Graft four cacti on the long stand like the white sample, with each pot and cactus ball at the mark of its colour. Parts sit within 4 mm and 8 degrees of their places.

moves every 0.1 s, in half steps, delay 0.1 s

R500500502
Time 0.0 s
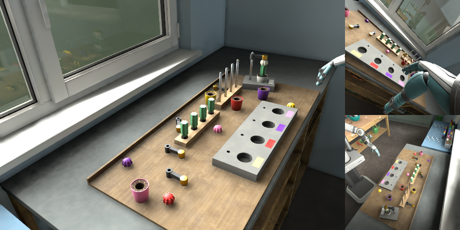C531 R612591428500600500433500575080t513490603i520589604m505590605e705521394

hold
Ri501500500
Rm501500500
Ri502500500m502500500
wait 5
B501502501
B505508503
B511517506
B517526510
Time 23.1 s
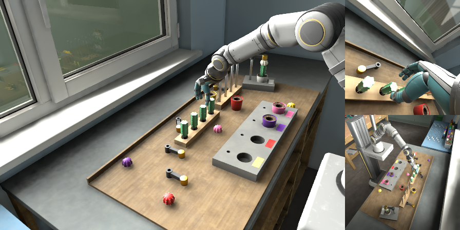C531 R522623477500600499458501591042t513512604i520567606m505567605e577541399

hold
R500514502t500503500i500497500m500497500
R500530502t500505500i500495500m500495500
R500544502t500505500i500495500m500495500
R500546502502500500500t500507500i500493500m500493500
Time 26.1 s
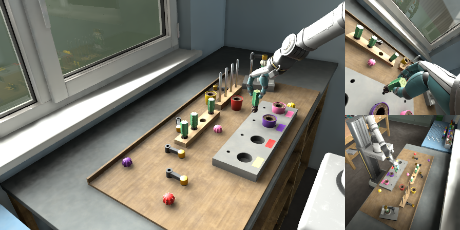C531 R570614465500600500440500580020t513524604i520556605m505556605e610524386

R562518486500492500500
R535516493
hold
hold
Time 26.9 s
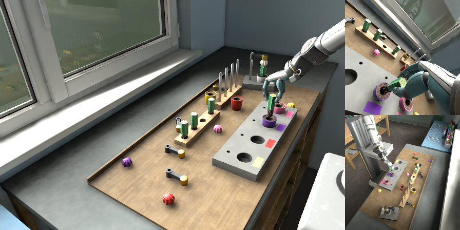C531 R581617462500600500436501577020t513524604i520556605m505556605e616524383

R500504500
R500512500
R502522500
R500532500
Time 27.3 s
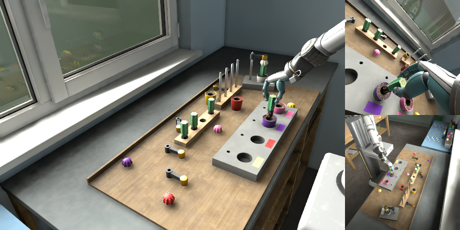C531 R581618462500600500436500577020t513524604i520556605m505556605e616524383

R500536500
R500538500
R500532500
R500526500
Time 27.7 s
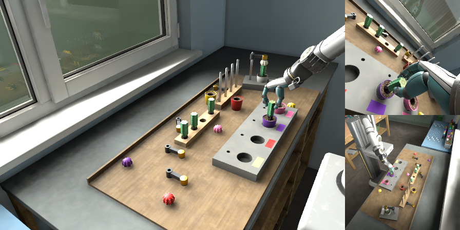C531 R581624462500600500436500577020t513524604i520556605m505556605e619526387

R498516502
hold
hold
hold
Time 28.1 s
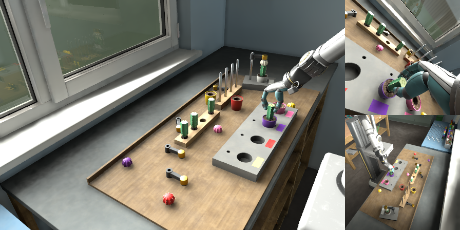C531 R581626462500600500436500577020t513524604i520556605m505556605e621527390

R500500500t500507498i500496499m500497499
R500498500t500502500i500499500m500499500
Rt500499500i500501500m500501500
Rt500499500i500502500
R498494502t500498500i500502500m500502500
R498488502t500498500i500503500m500503500
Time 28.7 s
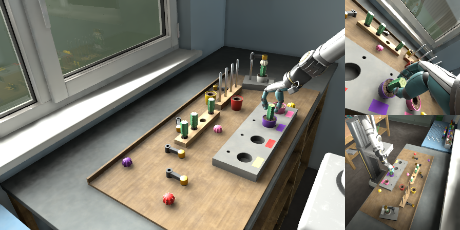C531 R581626462500600500436500577023t513522605i520557605m505558605e621527390

R498476502t500494500i500505500m500506500
R497466505t500497500i500501500m500502500
R489454525t500493500i500506500m500506500
R476446552t500489500i500510500m500511500
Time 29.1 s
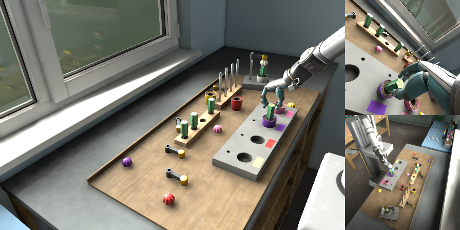C531 R581623462500600500436500577031t513518605i520561605m505562605e619526388

R460454584t500484500i500516500m500516500
R448470606t500486500i500513500
R442488620m500507500
R440502626502500500500
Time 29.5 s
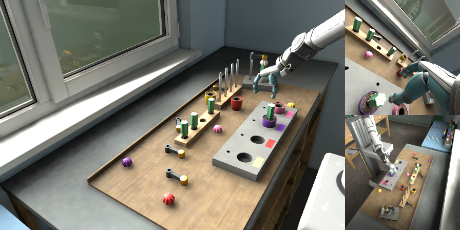C531 R575615474500600499436500577059t513504605i520576605m505576605e615527392

R440518626
R442532620
R449552604
R459566582
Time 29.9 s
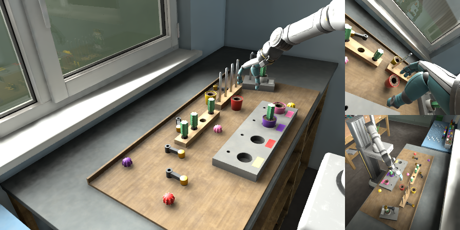C531 R565617494500600499436501577066t513500605i520578605m505579605e608539409

R474568552
R485558529
R495536513
R499518504
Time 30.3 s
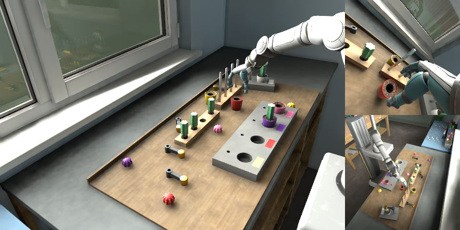C531 R560627505500600500436500577066t513500605i520578605m505579605e604551419

hold
hold
hold
hold
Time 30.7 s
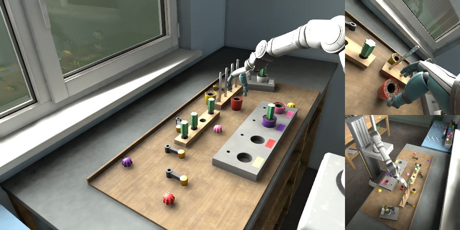C531 R560630506500600500436500577066t513500605i520578605m505579605e603553420

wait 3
R498500498
hold
hold
R500498500
hold
hold
R500516502t500504500i500495500m500495500
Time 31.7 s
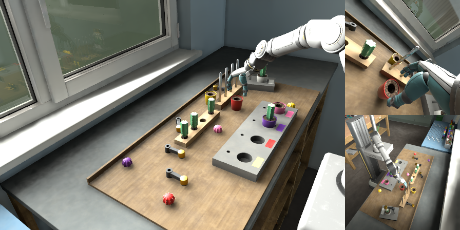C531 R559630506500600500436500577066t513500605i520578605m505579605e603552420

R502532502
R502546502t500504500i500495500m500495500
R502550502t500506500i500493500m500493500
R500542502t500511500i500495500m500490500
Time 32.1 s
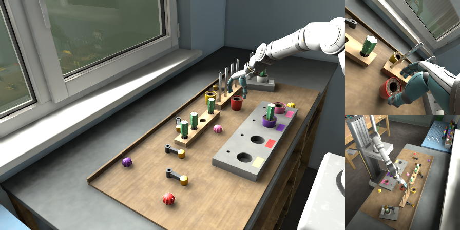C531 R560634506500600500436500577058t513503605i520574605m505574605e604554421

R500532500t500511500i500495500m500495500
Rt500504500i500495500m500495500
Rt500499500i500499500m500499500
Rt500503500i499498500m500497500
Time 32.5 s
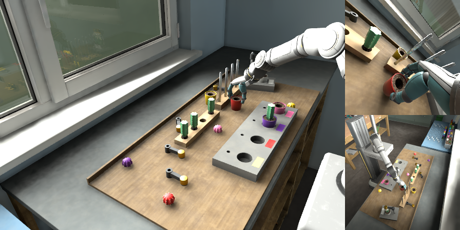C531 R560639506500600500436500577044t513510605i520568605m505568605e604557422

Rt501509499i499497500m500496499
Rt501512499i499496500m500495499
hold
R498500500t500511499i500494499m500493499
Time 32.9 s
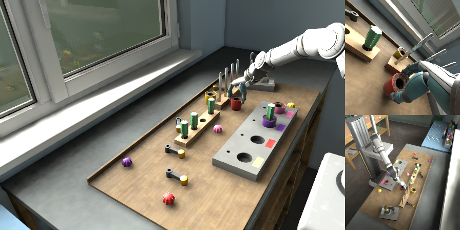C531 R560640506500600500436500577043t513511605i520567606m505567605e604557422

R498498500
R498488500500498500500
R500474498500496500500
R502450487500488500500
R502432471500480500500
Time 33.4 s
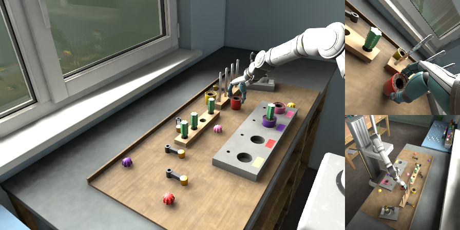C531 R560638506500600500435500576042t513511605i520566605m505566605e604557422

R505426442500470500500
R505434413500466500500
R507452391500462500500
R508468378498462500500
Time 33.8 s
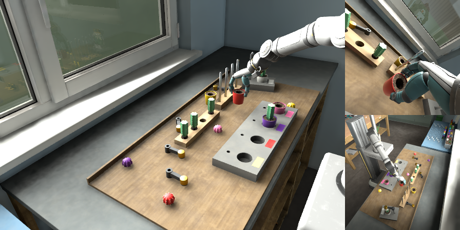C531 R560628498500600501425500566042t513511605i520566605m505566605e609548417

R508482374498460500500
R509492372498460500500
R509500372500460500500
R509506372498462500500
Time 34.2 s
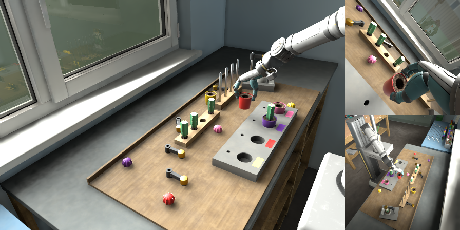C531 R562623478500600501412500548042t513511605i520566605m505566605e618538407

R507512372498462498500
R508516374498462498500e540482455
R507520380498462500500e540490464
R507524394498466500500
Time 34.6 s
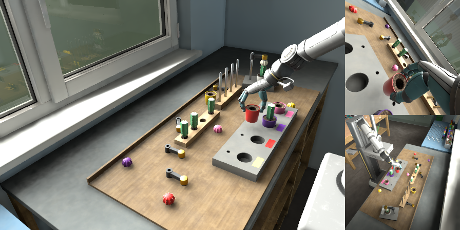C531 R563625457500600501404500528042t513511605i520566605m505566605e625533399

R504528420498472500500
R503526444498480500500
R500520469
hold
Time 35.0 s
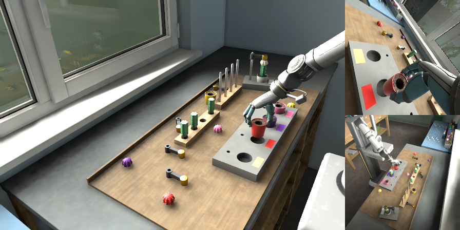C531 R565629442500600500401500511042t513511605i520566605m505566605e630533396

R500502498500498500500
hold
hold
hold
R496506503501500496500
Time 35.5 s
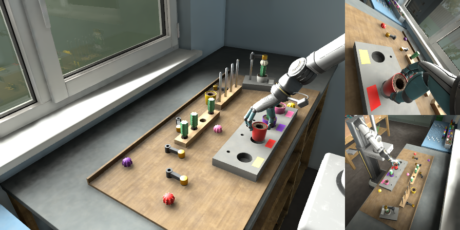C531 R565631440500600500400500509042t513511605i520566605m505566605e631533396

R497514505503500493500
R497522505
R498526502
R498528500
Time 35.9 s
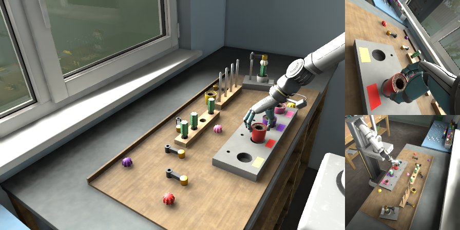C531 R565632440502600501400502509042t513511605i520566605m505566605e629534397

R498528500
R498524500
R500516500
R500508500
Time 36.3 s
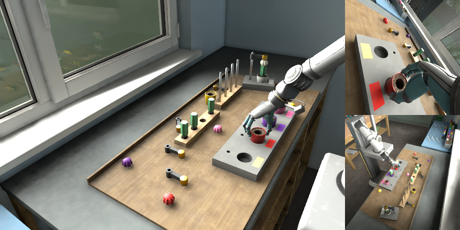C531 R564637440503600501400502509042t513511605i520566605m505566605e630536400

hold
hold
Rt501509499i499496500m500495499
Rt500503500i500499500m500498500
R498500500t500499500i500501500m500501500
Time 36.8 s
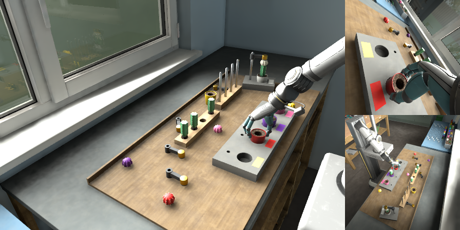C531 R564638440502600501400502509042t513511605i520566605m505566605e630537401

Rt500499500i500501500m500502500
R498498500t500499500i500502500m500502500
R500494500t500498500i500503500m500503500
R500480500t500495500i500506500m500506500
R496466503
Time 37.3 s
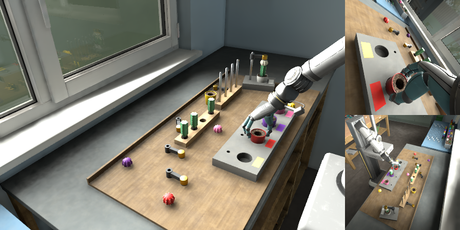C531 R564638440503600501400502509047t513508605i520569605m505568605e630536401

R482446510500504500500t500498500
R463434518500508500500t500503500i500496500m500496500
R434436529500512502500t500504500i500495500
R414446540500514502500t500504500i500495500m500495500
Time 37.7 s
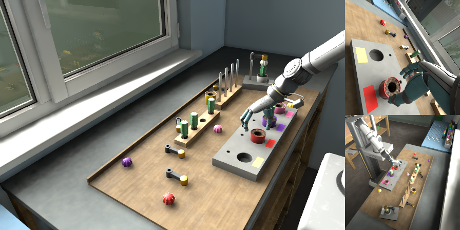C531 R562630442503600501401503511054t513505605i520573605m505572605e627533397

R398460549498516502500t500504500i500497500m500497500
R390470553498516502500
R388480553500516502500t500500499
R386486553500516502500t500504500i500497500m500497500
